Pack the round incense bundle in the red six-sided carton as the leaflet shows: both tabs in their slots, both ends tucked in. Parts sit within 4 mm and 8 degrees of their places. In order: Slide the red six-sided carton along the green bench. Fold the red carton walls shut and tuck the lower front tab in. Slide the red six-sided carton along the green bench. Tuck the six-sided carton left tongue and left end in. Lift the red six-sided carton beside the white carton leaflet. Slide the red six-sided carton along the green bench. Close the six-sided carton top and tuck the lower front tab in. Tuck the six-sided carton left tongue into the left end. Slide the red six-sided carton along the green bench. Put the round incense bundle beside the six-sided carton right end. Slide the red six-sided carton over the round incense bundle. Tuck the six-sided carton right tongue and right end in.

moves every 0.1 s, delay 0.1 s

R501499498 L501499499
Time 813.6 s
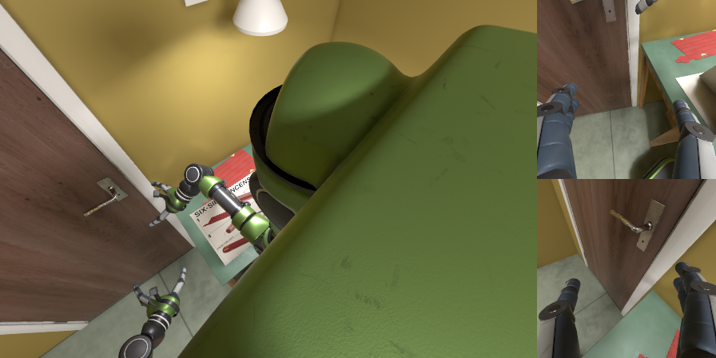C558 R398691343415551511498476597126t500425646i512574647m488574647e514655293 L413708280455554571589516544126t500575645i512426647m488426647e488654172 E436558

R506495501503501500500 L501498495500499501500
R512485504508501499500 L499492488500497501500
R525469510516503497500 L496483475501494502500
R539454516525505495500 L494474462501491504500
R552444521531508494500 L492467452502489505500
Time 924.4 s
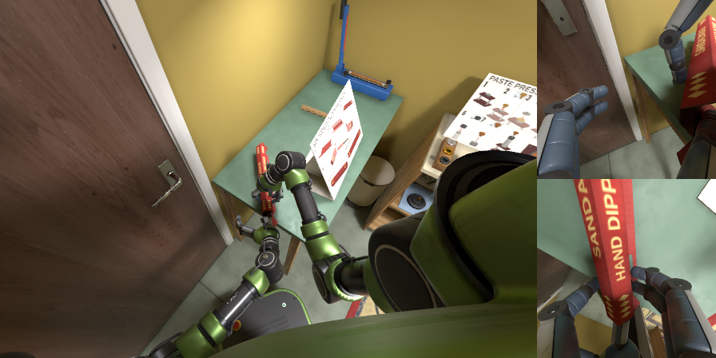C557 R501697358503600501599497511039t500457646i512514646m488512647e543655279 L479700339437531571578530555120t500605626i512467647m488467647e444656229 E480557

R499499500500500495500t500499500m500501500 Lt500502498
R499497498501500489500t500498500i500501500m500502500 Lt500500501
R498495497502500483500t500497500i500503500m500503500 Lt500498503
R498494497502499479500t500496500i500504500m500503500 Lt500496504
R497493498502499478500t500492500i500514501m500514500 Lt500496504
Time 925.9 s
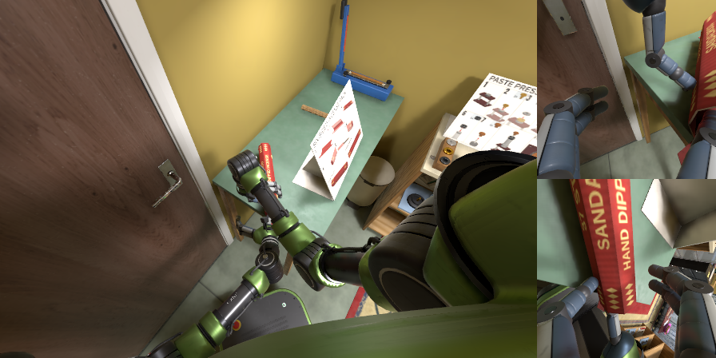C557 R501691356562578507578438509069t500452645i512538647m488538647e532652287 L479700339437531571578530555121t500605625i512467647m488467647e444656229 E480557

Lt500497503
Rt500504500 Lt500492508
Lt500488511
Lt500486512
Rt500504500 Lt500488510
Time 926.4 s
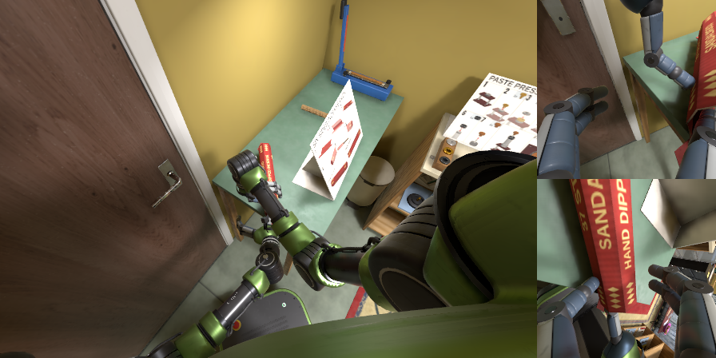C557 R501691356562578507578438509068t500453645i512538647m488538647e532652287 L480700339438532572578530555118t500602628i512467647m488467647e444656228 E480557

Lt500493506
Lt500498502
Lt500502498
Rt500503500 Lt500506495
Ri500486500m500486500 Lt500507493
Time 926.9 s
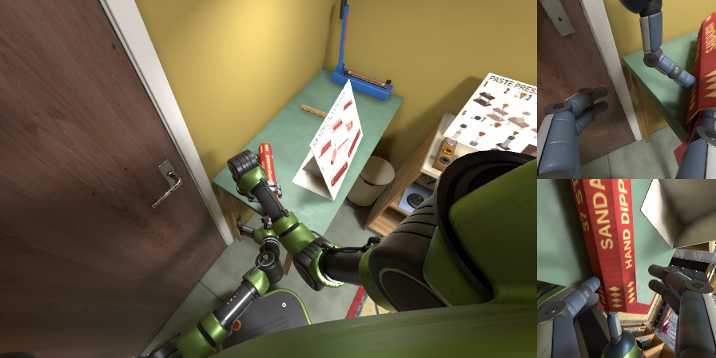C557 R501691356562578507578438509067t500454645i512538647m488538647e532652287 L480700339438531572578530555119t500603627i512467647m488467647e444656228 E480557

Ri500488501m500488501
Ri500488501m500488501 Lt500503497
Ri500488500m500488500 Lt500501499
Ri500488499m500488499 Lt500498502
Lt500496505
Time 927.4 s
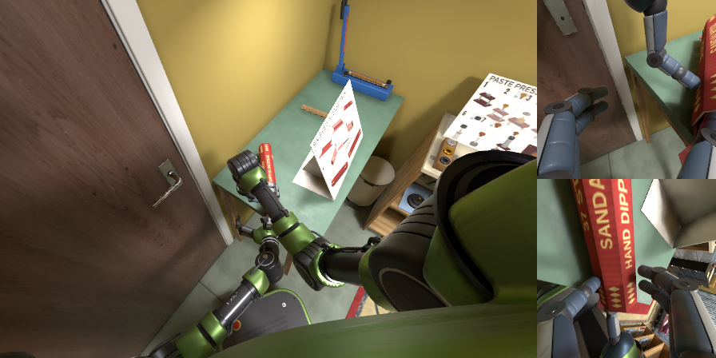C557 R501691356562578507578438509050t500454645i512521648m488522648e532652287 L479700339437531571577530556122t500606624i512467647m488467647e444656229 E480557

Rm500495499 Lt500494506
Lt500493507
Lt500493507
Lt500495505
Lt500497503
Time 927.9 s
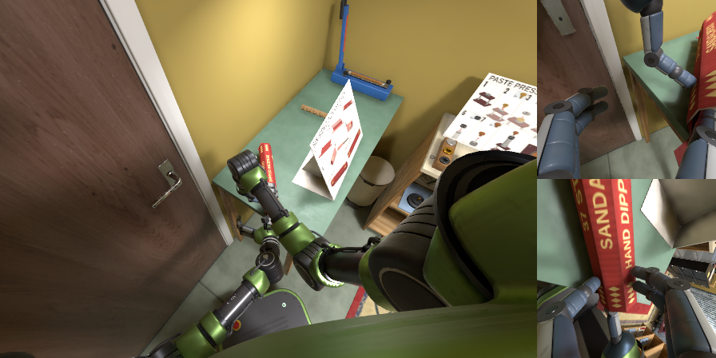C557 R501691356562578507578438509044t500454645i512515647m488515647e532652287 L480700339438532572578530555118t500602628i512467647m488467647e444656228 E480557

Lt500500501
Lt500502499
Lt500503497
Lt500504496
R501500501500501499500 Lt500504496
R501500501500502500500
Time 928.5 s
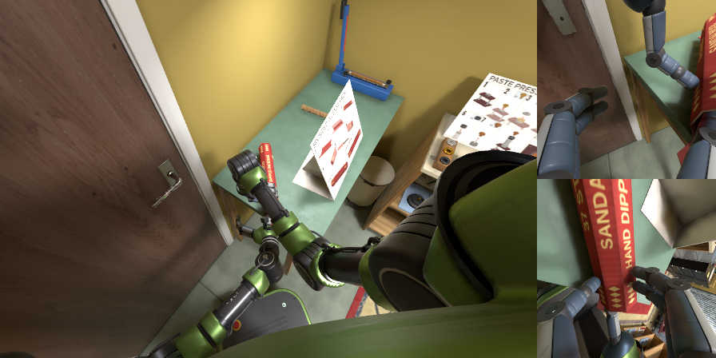C557 R501691356562578507578438509043t500455645i512515647m488515647e532652287 L479700339437531571578530555121t500605625i512467647m488467647e444656228 E480557

R502500501 Lt500501499
R503500501 Lt500499501
R504500501500501502500 Lt500497503
R504501501499501504500 Lt500495505
R504502501499500506500 Lt500494506
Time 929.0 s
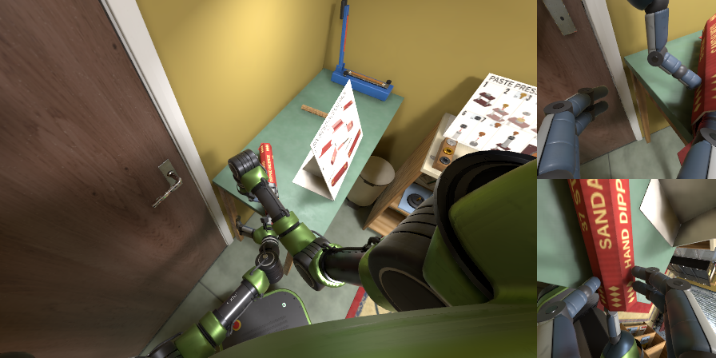C557 R502691356561579506578438507044t500454645i512515647m488515647e532652287 L479700339437531571578530555121t500605625i512467647m488467647e444656229 E480557

R504503501499500509500 Lt500493507
R505504501499500512500
R506504501499500513500 Lt500496504
R506505501499500514500 Lt500498502
R505505501499500513500 Lt500501500
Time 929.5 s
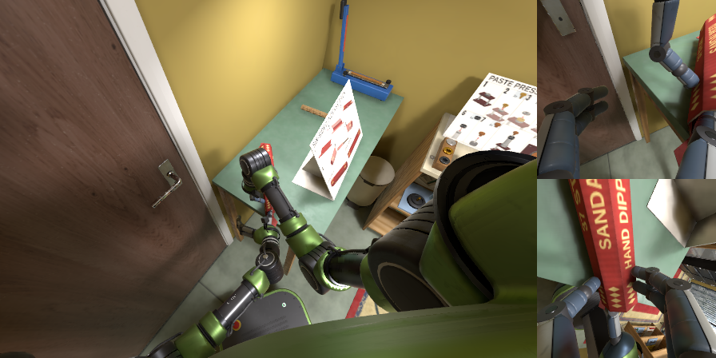C557 R503692356549587505587451508043t500454645i512515647m488515647e535653285 L480700339438531572578530555118t500603628i512467647m488467647e444656228 E480557

R503504501499500509500 Lt500502498
Ri500499499m500499500 Lt500503497
Ri500498499m500498500 Lt500503497
hold
Ri500498500m500497500 Lt500501499
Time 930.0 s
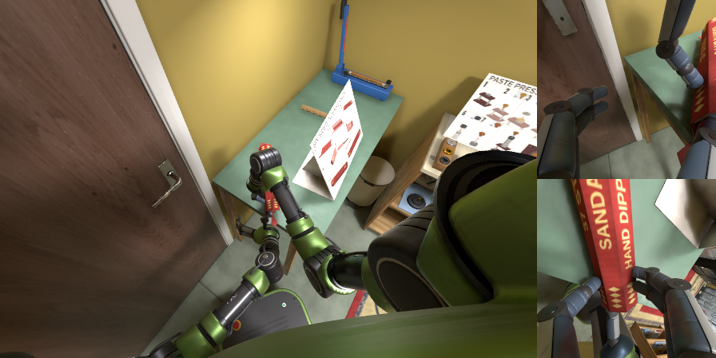C557 R504693356540591504591460508043t500455645i512515646m488515647e538654283 L479700339437531571578530555121t500605625i512467647m488467647e444656229 E480557

Ri500499500 Lt500500501
R501502501499500502500t500504500i500499500m500497499 Lt500498502
R501504501499500507500t500507500i500497499m500496498 Lt500497503
R502506501499500511500m500495498 Lt500496504
R503507501499500514500i500496499
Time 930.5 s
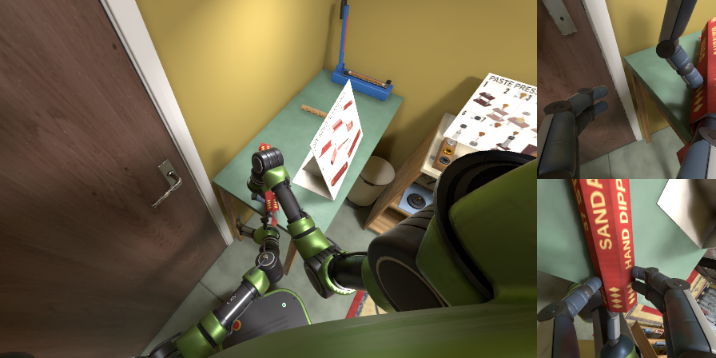C557 R504693356536593503593463509040t500457645i512514646m488514647e539654282 L479700339437531571578530555120t500604626i512467647m488467647e444656229 E480557

R504507501499500515500m500495499
R504507501499500515500
R504506501499500513500m500496499 Lt500498502
Rt500503500i500499500m500498499 Lt500499501
Rt500502500 Lt500499500
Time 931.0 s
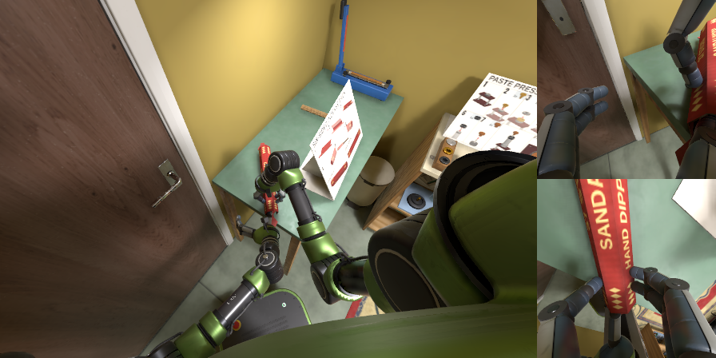C557 R504695356517598502598483509037t500458645i512512646m488512647e542655279 L479700339437531571578530555119t500604627i512467647m488467647e444656229 E480557

Rt500501500i500500499m500499500 Lt500501500
Ri500501500
Rt500501500m500499500 Lt500497503
Rt500500501m500499500 Lt500494506
Lt500493507
